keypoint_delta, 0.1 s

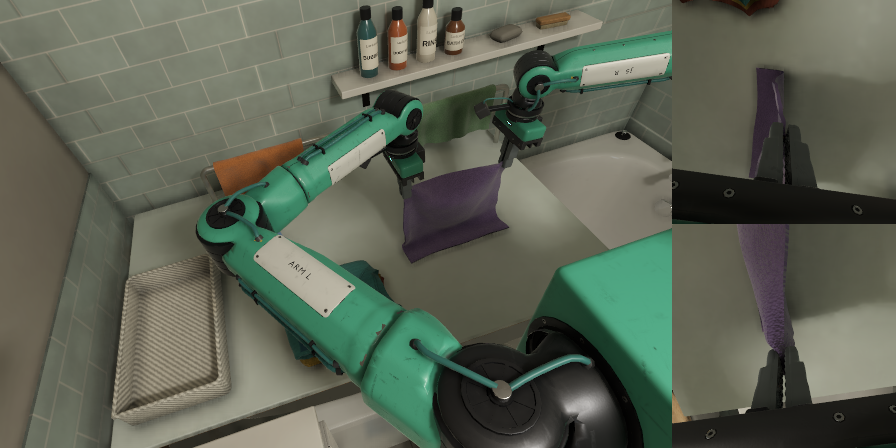R 318 618 707, -8 100 -1, -28 -1 96, 4. L 78 617 635, 8 100 1, -28 1 96, 4. Base. Camera 820, -10 74 67, 99 13 0

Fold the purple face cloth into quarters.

R494519520499499506501499497 L494518520500501496498501505 B500500500
